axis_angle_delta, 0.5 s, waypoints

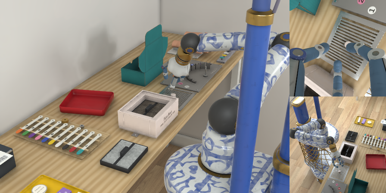R 441 -285 94, 49 -26 -83, -87 -6 -49, 38, tips 0 -27 147, 23 14 147, -23 13 147. Base. Camera -359 961 815, 53 -70 -47, -80 -59 -2

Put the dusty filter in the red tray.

position: -0.8 6.7 2.5; rotation: -0.16 0.91 0.38 6.3; gripper: 3.8; thumb: 0.0 -0.1 0.0; index: 0.0 0.0 0.0; middle: 0.1 -0.1 0.0
base: 0.0 0.0 0.0
